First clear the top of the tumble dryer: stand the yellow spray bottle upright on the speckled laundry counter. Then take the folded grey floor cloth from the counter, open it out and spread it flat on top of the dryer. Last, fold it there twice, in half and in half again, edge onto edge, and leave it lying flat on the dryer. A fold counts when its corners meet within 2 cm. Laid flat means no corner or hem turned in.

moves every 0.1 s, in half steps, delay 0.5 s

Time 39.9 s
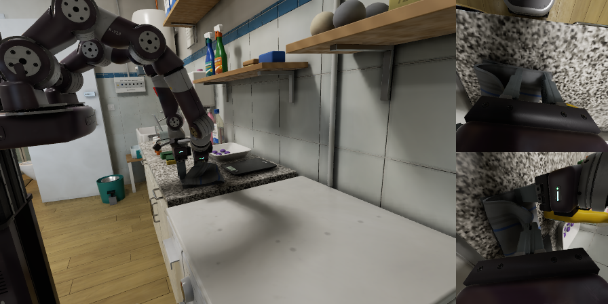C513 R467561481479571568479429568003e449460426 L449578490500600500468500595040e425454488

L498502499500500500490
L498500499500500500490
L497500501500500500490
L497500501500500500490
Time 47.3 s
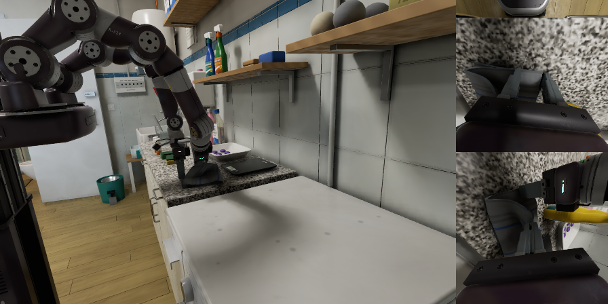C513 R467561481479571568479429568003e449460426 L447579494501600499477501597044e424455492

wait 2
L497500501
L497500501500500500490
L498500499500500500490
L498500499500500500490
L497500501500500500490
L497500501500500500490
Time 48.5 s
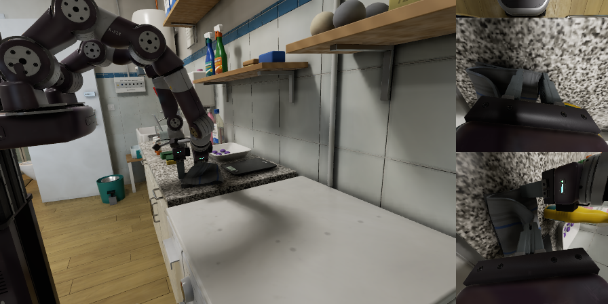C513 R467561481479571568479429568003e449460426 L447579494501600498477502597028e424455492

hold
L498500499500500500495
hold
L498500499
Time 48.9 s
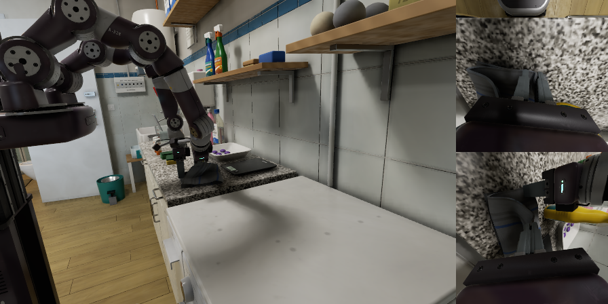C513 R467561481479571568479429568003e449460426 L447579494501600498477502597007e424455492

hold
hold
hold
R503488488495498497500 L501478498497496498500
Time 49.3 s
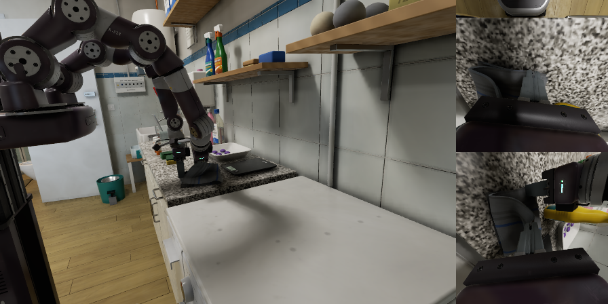C513 R467561481479571568479429568003e449460426 L447579494501600498477502597003e424455492

R510476476490496494500 L508454495492490498500
R514466466485494493500 L511432493489486498500
R516462458484492492500 L512418491488486497500
R519458453480492490500 L513414489486486496500
R519454446480492490500 L516414486485486493500
R519446434478494489500 L516414477485488493500
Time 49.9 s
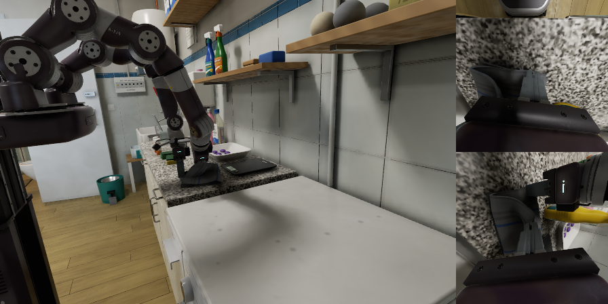C513 R468559479480573566478431569003e448456425 L447576494502600497475504597003e423451493

R517440422477496488500 L515414467487490494500
R515438413478498489500 L516418458488494493500
R513436410478498489500 L517424454488498493500
R512436407478500489500 L515428453488500493500
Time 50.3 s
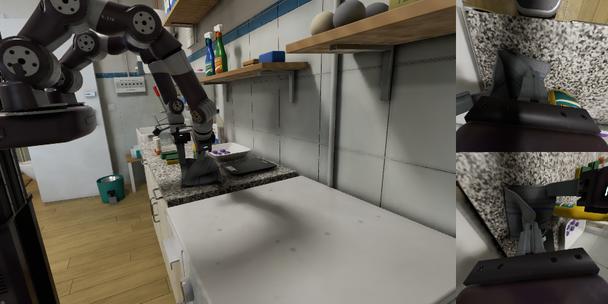C513 R472551470482581555470442576003e447445421 L451559492505599488465513593003e417437494

R514436408477500491500 L517430454489500491500
R516436409479500492500 L519430453491498492500
R520438409480500490500 L524430454491498492500
R530442408481500489500 L536436452492498490500
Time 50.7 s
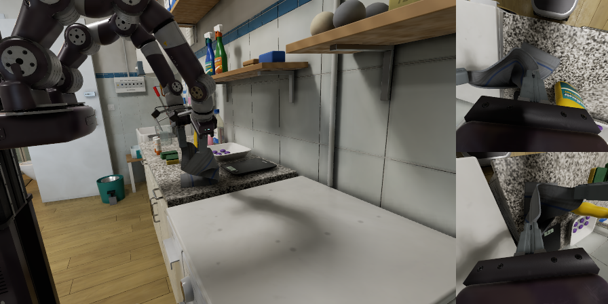C513 R476539453488590543464456582003e442430413 L455541485512597480461523589003e410425491

R539444409483500490500 L550440449493498489500
R550450414486502489500 L563448447494496487500
R560456417488502488500 L576454448494496487500
R569462422491502488500 L585460449497496486500
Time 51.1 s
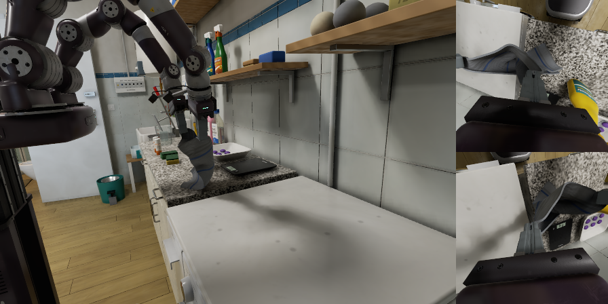C513 R481523431497596528461473588003e436418405 L460524473518595473461532586003e404417486

R574466426492500486500 L590466449499496486500
R574468428494500487500 L591468450499494486500
R573468430494502487500 L593468451498494485500
R575470435495502485500 L596470458499494483500
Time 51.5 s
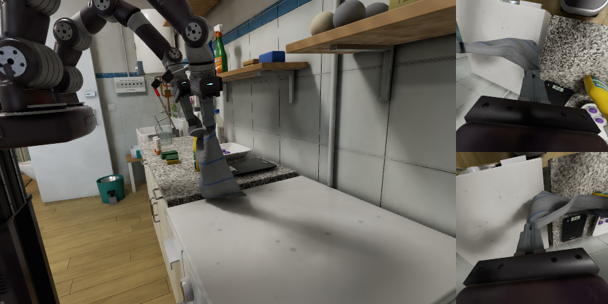C513 R490514415504598520460483590003e434414398 L471514463526592470462538584003e404416481

R577474444496502484500 L595476464499494483500
R573484460498502485500 L589484477500494481500
R569492479498500485500 L582492492501492479500
R565498493500500484500 L580498504502492478500
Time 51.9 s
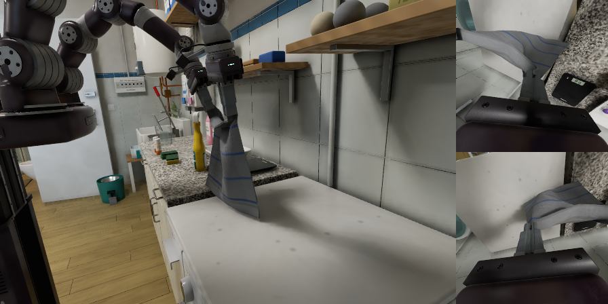C513 R507507399512598516459490591003e440416392 L491507452535589471463541583003e412422475

R563502504500500484500 L577504512503492476500
R554504507502500485500 L563506515502492478500
R541504506501500487500 L548504513500492484500
R520500503 L525500508501496491500
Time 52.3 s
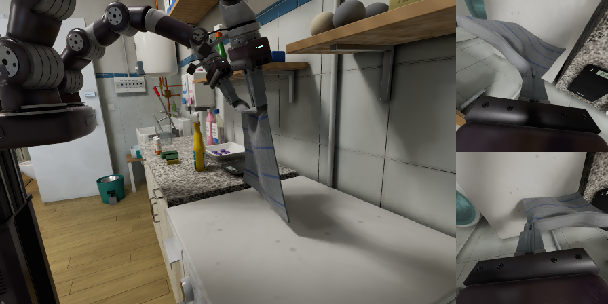C513 R523503388522596514460496591003e447422388 L512503445546585473464545582003e420434472

R503498502
hold
hold
hold
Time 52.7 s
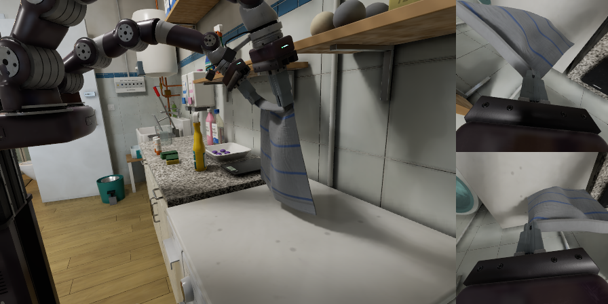C513 R536504388532594516459499591003e452429388 L527504447559578477466549580003e426447471

hold
R496496502
L495498504
R496496502
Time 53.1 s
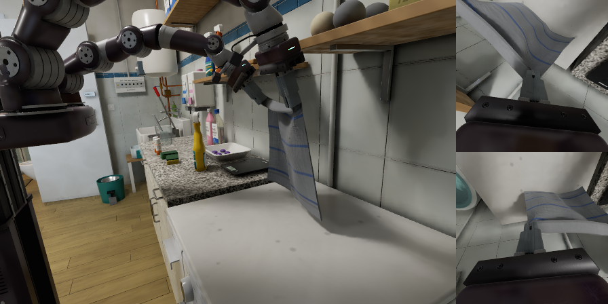C513 R538504389534593515459500591003e452429388 L529504447561576478467549580003e426448471

hold
hold
hold
hold
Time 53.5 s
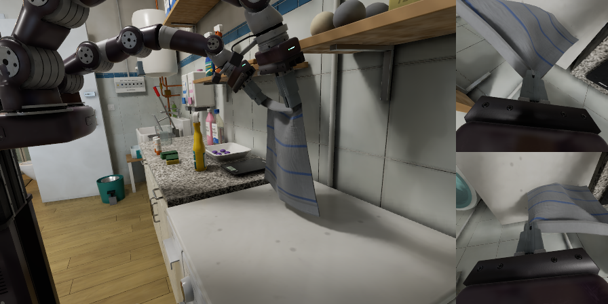C513 R538504389534593515459500591003e452429388 L529504448561577478467549580003e426448471

hold
hold
hold
hold
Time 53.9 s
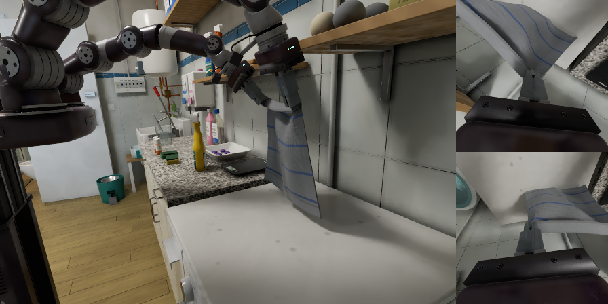C513 R538504389534593515459500591003e452429388 L529504448561577478467549580003e426448471

hold
hold
hold
hold
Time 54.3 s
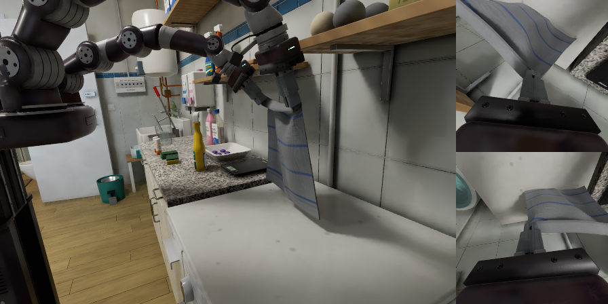C513 R538504389534593515459500591003e452429388 L529504448561577478467549580003e426448471

hold
hold
hold
hold
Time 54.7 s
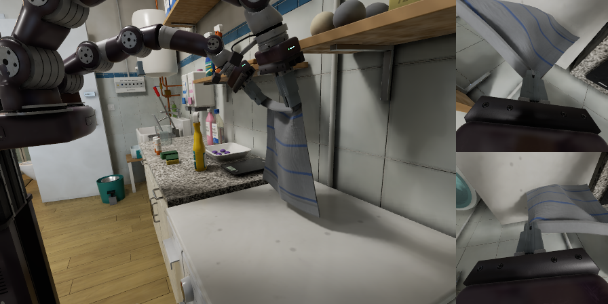C513 R538504389534593515459500591003e452429388 L529504448561577478467549580003e426448471

hold
hold
hold
hold
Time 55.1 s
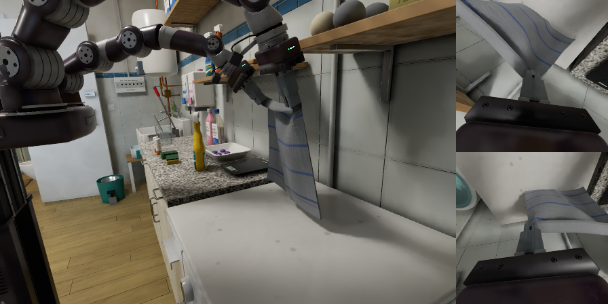C513 R538504389534593515459500591003e452429388 L529504448561577478467549580003e426448471

hold
hold
hold
hold
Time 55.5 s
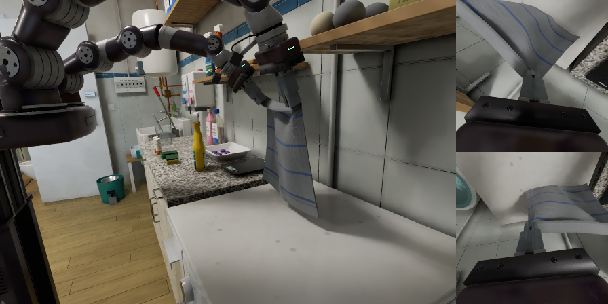C513 R538504389534593515459500591003e452429388 L529504448561577478467549580003e426448471

hold
hold
hold
hold
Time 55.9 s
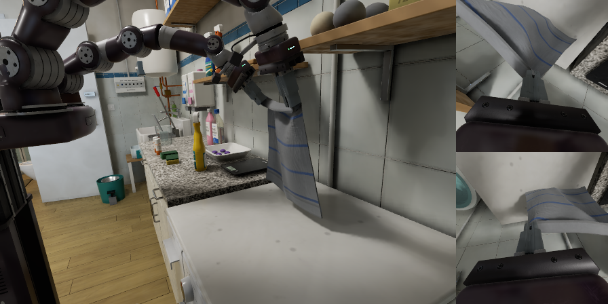C513 R538504389534593515459500591003e452429388 L529504448561577478467549580003e426448471

hold
hold
hold
hold
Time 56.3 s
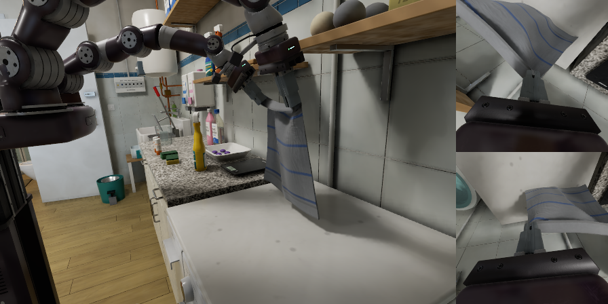C513 R538504389534593515459500591003e452429388 L529504448561577478467549580003e426448471

hold
hold
hold
hold
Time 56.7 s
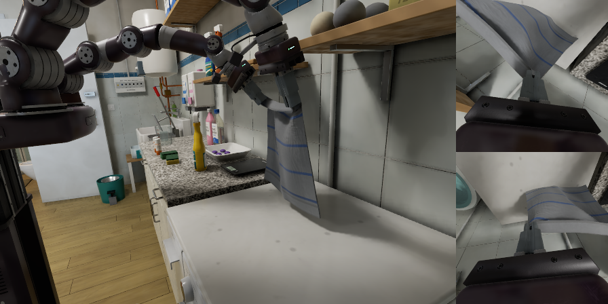C513 R538504389534593515459500591003e452429388 L529504448561577478467549580003e426448471

hold
hold
hold
hold
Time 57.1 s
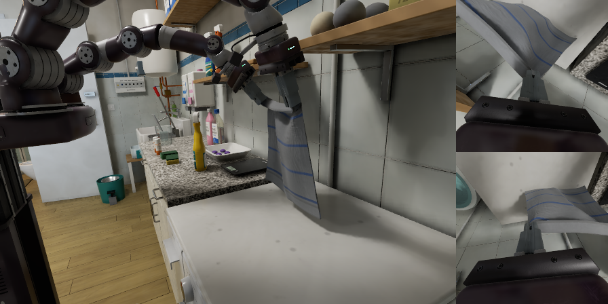C513 R538504389534593515459500591003e452429388 L529504448561577478467549580003e426448471

hold
hold
R493518493497502501500 L488518497500500504500
R483542485496502507500 L476542493501502510500
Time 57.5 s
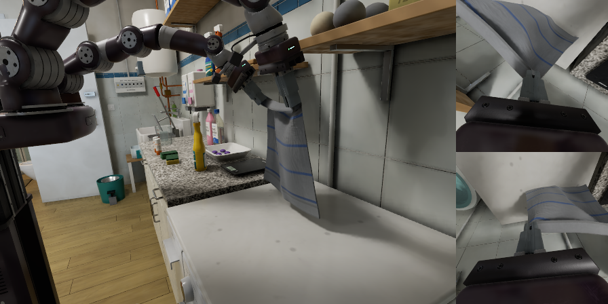C513 R538504389534593515459500591003e452429388 L529504448561577478467549580003e426448471

R467560477494500513500 L456560485498506515500
R451570472493500519500 L436568475494510522500
R441570471494500522500 L422570471494512525500
R438566471494500522500 L416568469493514526500
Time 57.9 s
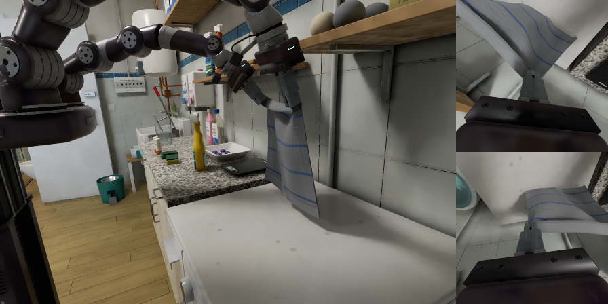C513 R538504389534593515459500591003e453430388 L529505448560577478466549580003e426448471

R437564473495500520500 L412564467493514526500
R437562473496500518500 L410564466493512526500
R438562474497498517500 L411564469493512526500
R438562474500498516500 L411564469496512526500
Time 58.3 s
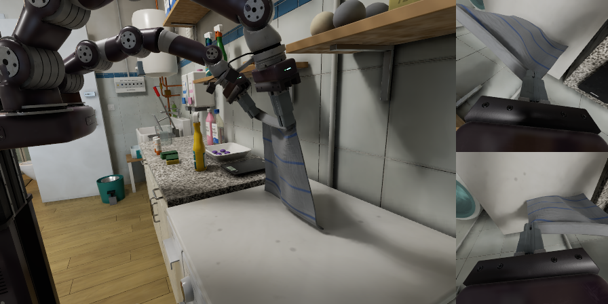C513 R531519383523597512460499592003e454434386 L519519443548584474464546581003e425448470

R441566473501500514500 L417566468498510522500
R443570474502500513500 L421570468501508517500
R446570477503500514500 L424572470503504514500
R447572479503498514500 L428572472506504513500
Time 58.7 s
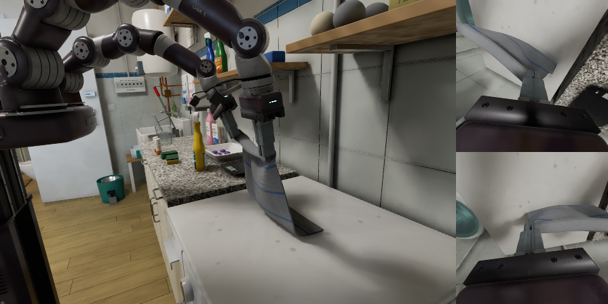C513 R518533377508599509460495591003e455438382 L501533436529590467463543583003e424448468

R450576481505498510500 L434576474505502510500
R454580483506500509500 L437582476507502507500
R460584485507500507500 L449584480508500502500
R468582487510500504500 L460584485507498500500
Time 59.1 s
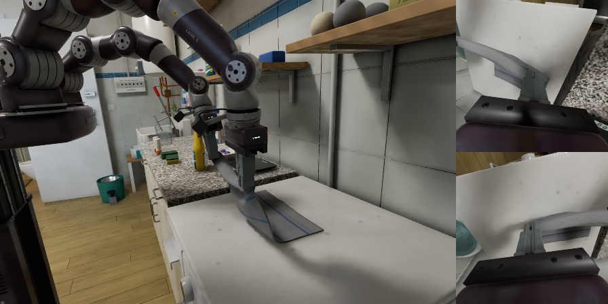C513 R505548371497599510460490591003e457446378 L484548429513593465463538585003e423452463

R477566491509500501500 L471568489505498496500
R484546495504500500500 L480546495505500496500
R489522498 L488522500
hold
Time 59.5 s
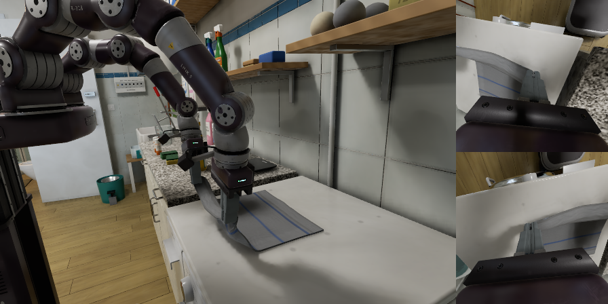C513 R496566367489598515460482590003e458459372 L470566423506595469462531587003e423461456

hold
L497498501
R497498501502500501500
hold
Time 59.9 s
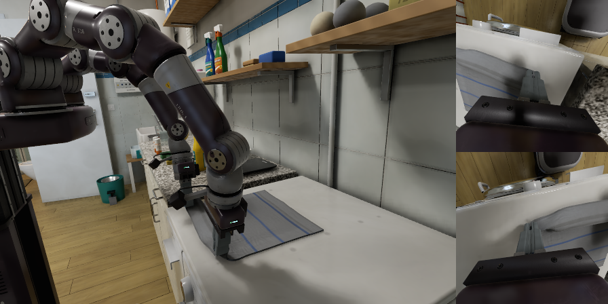C513 R491579365487597520461477589003e458469369 L465579421508596473462528588003e422468453

hold
L497496501
hold
hold
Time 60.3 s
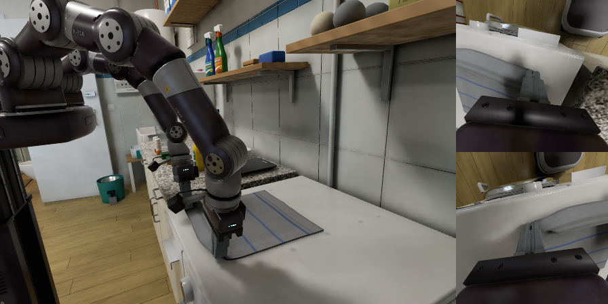C513 R491579365487597520461477589003e458469369 L465580421508596473462528588003e422468453

hold
R488500497 L489500498
R475500492 L480500495
R467500489 L475498492
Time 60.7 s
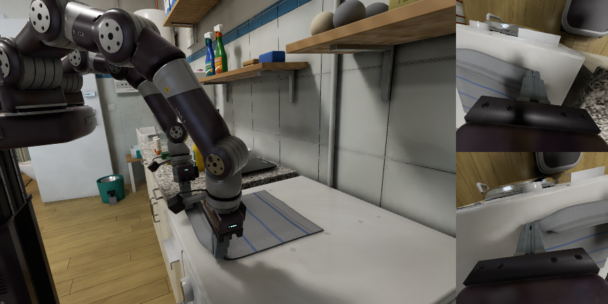C513 R491579365487597520461476589003e458469369 L465579421508596473462528588003e422468453

R465500488 L472498492
R469502490 L475500492
R475500492 L478500494
R483500497 L487500499
R493500500500500500537 L493498503500498500537
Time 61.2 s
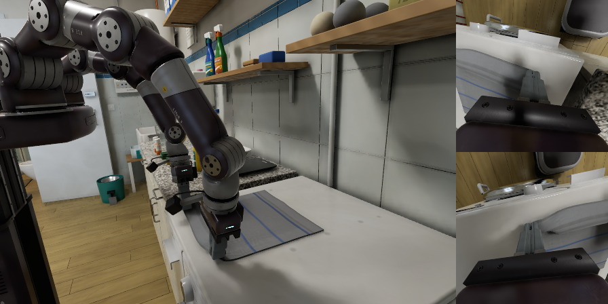C513 R488579364487597520461476589003e457467367 L463580420508596473462528588003e421467451

R498494499 L497490505
R499486497 L497484505500500500500
R500480496 L495478504500504500500
R501472498 L493474507501506498500
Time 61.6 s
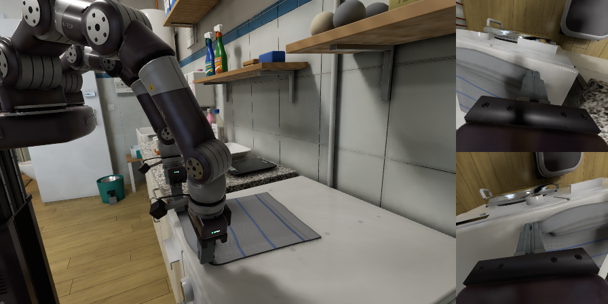C513 R483580361487597520461476589003e455465365 L459580418508596473462528588003e419466450

R506454501 L495464509504514498500
R513442510498500499536 L495456509505524496520
R530456539495500497500 L496460507507530493500
R546478570493500493500 L499474506507534493500
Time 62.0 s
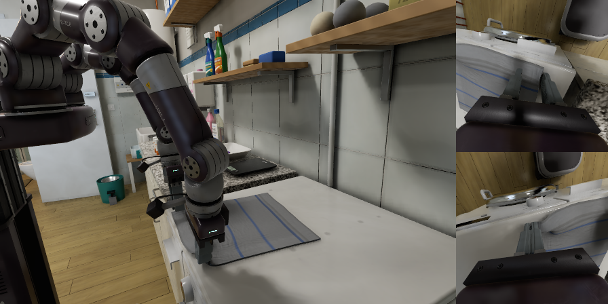C513 R483578361488597520461476589004e455464365 L458578418509596473461528588040e419463451

R553496586489500491500 L502486504507536493500
R552506591489500491500 L505494503505536491500
R552508591490500489500 L504496500505534491500
R551508590490502489500 L504496500508534491500
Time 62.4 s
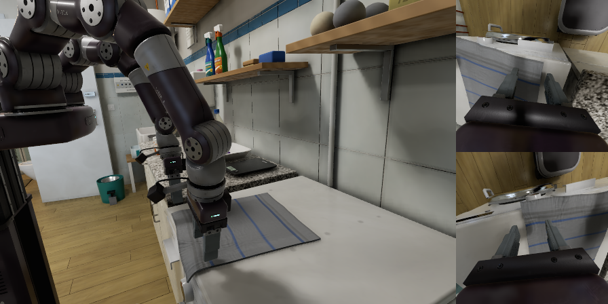C513 R486569362488597519461478589076e455456369 L458570420508596475474527593060e418456451

R551508590490502489500 L503496499508536491500
R550510587490500489500 L503496499507536493500
R545516577492500490500 L504496500507534493500
R535524561494500494500 L506496501505534491500
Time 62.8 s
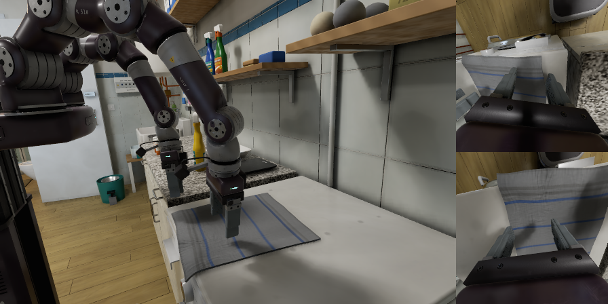C513 R497568380494599511460487591076e460456384 L459568420507597477502523597060e418455451

R527534544498500496500 L504496500505536491500
R521540531 L504496500508536491500
R514540523 L504496500508536491500
R510534518 L504496500507536493500
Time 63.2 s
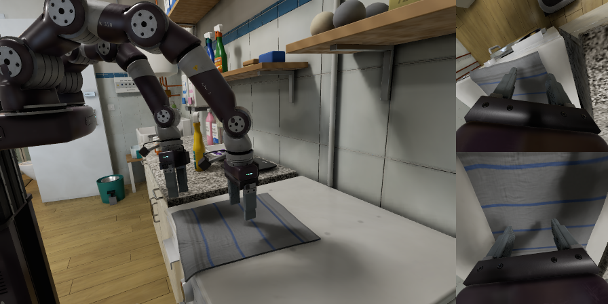C513 R508571399501600503459497591076e463461398 L460567420508598480529517594060e418455450

R505518510 L504496500505534491500
L504496500506534490500
L506496501508536491500
L506496501507534493500
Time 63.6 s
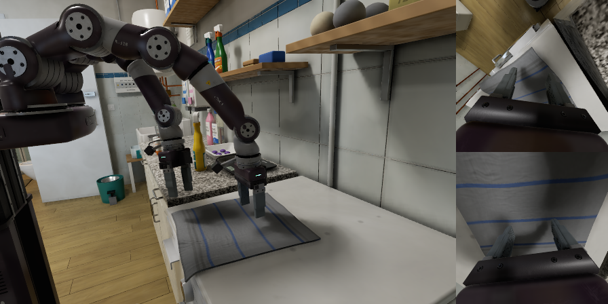C513 R514579408503600501460500592076e465472403 L462567420509598483554509584060e418456449

R497498501 L504496500505532491500
L503496502505532491500
L503496502504526493500
L502496501503516495500
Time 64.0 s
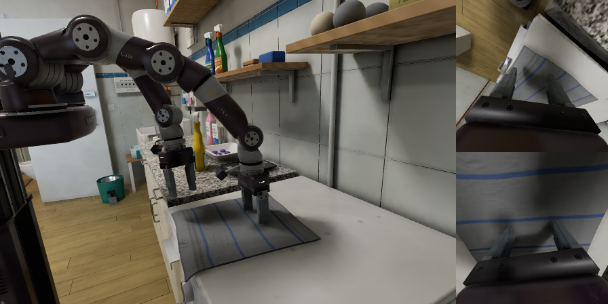C513 R516583410503600502460500591076e465476404 L464566420511598485575502566060e417456449

L500498500501508498500
L497498501
hold
hold
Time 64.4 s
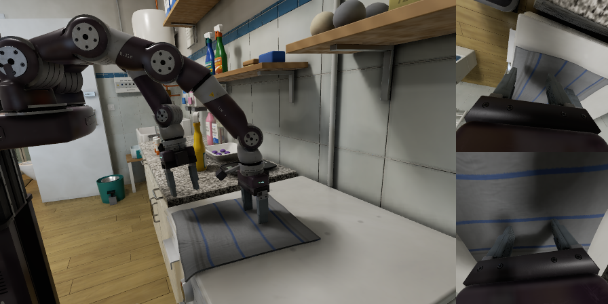C513 R516583410503600502460500592076e465476404 L465566420513598487590494544060e417456449

hold
R497498501
R497500501
R497502501
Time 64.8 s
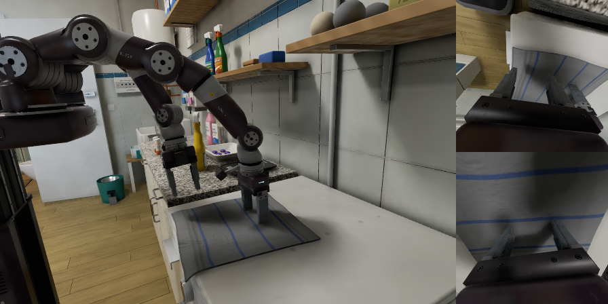C513 R516583410503600502460500592076e465476404 L466566420513598487591493541060e417456449

R498502503
R506500509501496498500
R516500517501492498500
R521500522499492497500
R521500522500492496500
R521498522502490497500
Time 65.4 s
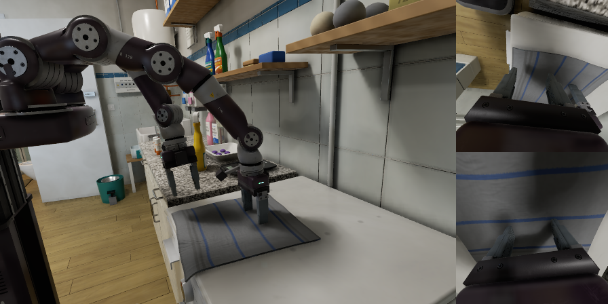C513 R516583410503600502460500592076e465476404 L466566420513598487591493541060e417456449

R521498522502490497500
R521498522502492497500
R519498519499492497500
R510498511
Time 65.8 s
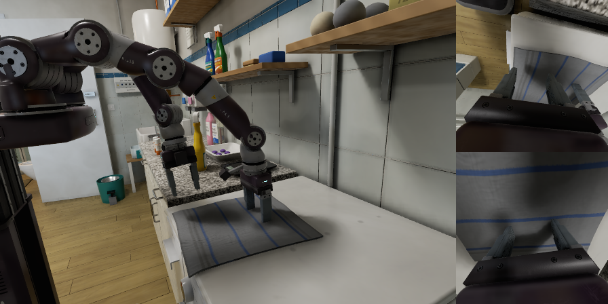C513 R520583414505600502454500589076e465480406 L466566420513598487591493541060e417456449

R501498505501498498500
hold
hold
R497476501
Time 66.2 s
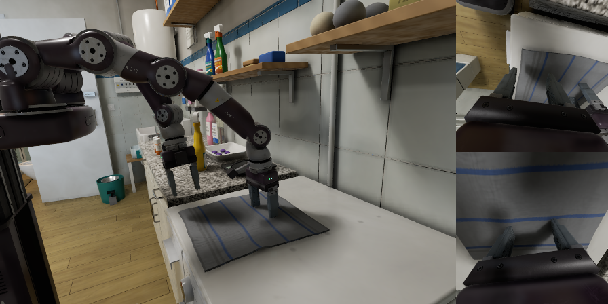C513 R524583418506600503449500586076e465486408 L466566420513598487591493541060e417456449

R497454498500502500490
R491444492500508500484
R483446482502518501500
R476462471503526502500
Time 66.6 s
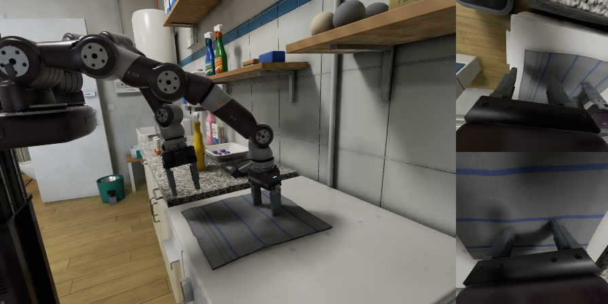C513 R525583419506600503448500585076e465486408 L466566420513598487591493541060e417456449

R471482463502534504500
R468492460502538504500
R468494460502538504500
R467494461502538504500
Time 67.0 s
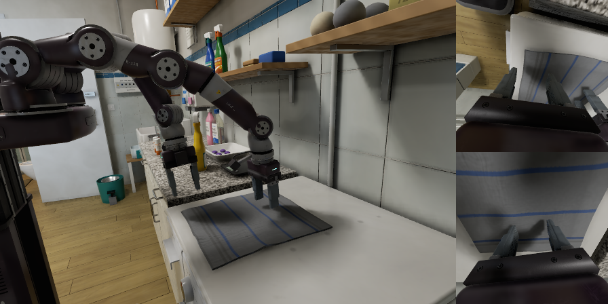C513 R525574417507600504451500587060e466473407 L466566420513598487591493541060e417456449

R467492461502538504500
R468492460502536504500
R468494460502536504500
R468494460502538504500
